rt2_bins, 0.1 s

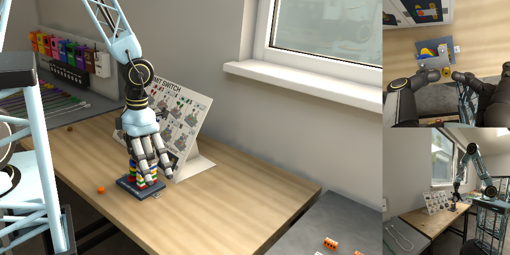R 226 -374 117, 0 0 -100, -98 -18 0, 22, tips 0 -24 158, 30 124 157, 0 21 160, -30 123 159. Camera -610 -166 636, 83 -37 -43, -39 -92 3

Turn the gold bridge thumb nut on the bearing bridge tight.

0 128 128 128 128 128 167 219 128 128 128 128 128 128 128 128 128 128 128 128
